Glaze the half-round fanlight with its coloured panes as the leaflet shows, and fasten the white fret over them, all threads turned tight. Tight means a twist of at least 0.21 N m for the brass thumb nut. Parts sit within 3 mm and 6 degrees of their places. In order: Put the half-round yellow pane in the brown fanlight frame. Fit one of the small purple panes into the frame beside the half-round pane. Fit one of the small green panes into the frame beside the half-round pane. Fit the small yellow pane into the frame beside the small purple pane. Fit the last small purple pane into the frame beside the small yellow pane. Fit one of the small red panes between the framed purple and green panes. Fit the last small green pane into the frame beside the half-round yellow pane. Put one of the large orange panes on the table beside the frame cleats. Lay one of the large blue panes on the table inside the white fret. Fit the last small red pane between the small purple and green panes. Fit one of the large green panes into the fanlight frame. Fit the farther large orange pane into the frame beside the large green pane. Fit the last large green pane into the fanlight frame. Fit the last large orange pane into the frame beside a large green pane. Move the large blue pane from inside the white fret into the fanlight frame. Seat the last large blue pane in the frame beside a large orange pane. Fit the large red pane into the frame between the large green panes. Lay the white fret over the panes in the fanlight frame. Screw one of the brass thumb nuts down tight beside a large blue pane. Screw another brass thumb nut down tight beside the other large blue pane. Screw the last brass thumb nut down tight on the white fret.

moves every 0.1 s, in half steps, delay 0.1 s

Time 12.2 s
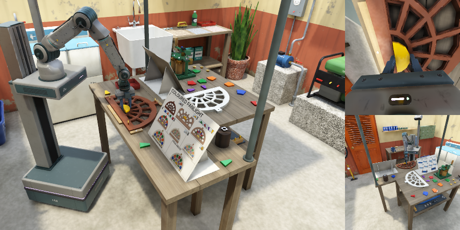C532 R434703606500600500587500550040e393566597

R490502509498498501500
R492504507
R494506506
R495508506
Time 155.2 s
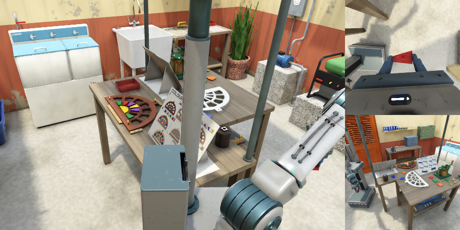C532 R659691463500600500598500520053e624580403

B472501481
B477501486
R499500502500498500500 B482501488
B487500492
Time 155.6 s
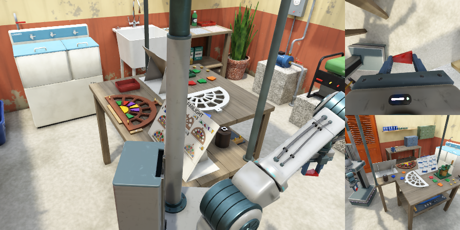C532 R654691454500600500599500513053e613580396

B493500496
B496500497
B495500494
B488500488
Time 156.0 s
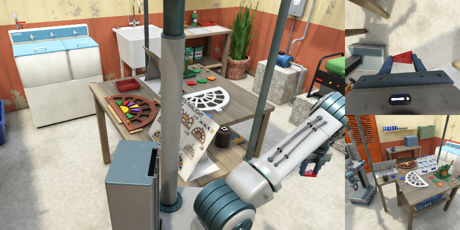C532 R652691454500600500599500513053e611580395

B480501481
B473501476
R499498498 B466501474
B459501471
